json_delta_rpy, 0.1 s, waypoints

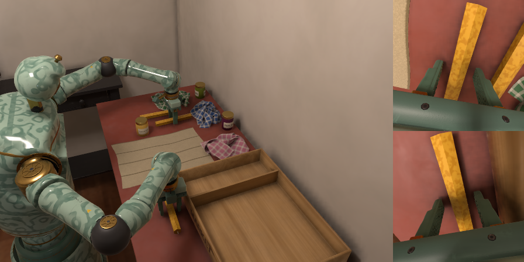R 478 -300 18, 0 -1 -100, 100 -6 0, 50. L 653 224 21, 0 0 -100, -5 100 0, 50. Base. Camera 308 -1020 906, 28 75 -60, 93 -35 -1

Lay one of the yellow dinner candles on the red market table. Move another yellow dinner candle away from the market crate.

{"right": {"position": {"x": -0.1, "y": -0.8, "z": -4.1}, "rotation": {"roll": 0.0, "pitch": 0.0, "yaw": -0.5}}, "left": {"position": {"x": 0.6, "y": -0.3, "z": -4.8}, "rotation": {"roll": 0.0, "pitch": -0.1, "yaw": -0.1}}, "base": {"forward": 0.2, "left": 0.0, "turn_left": 0.0}}
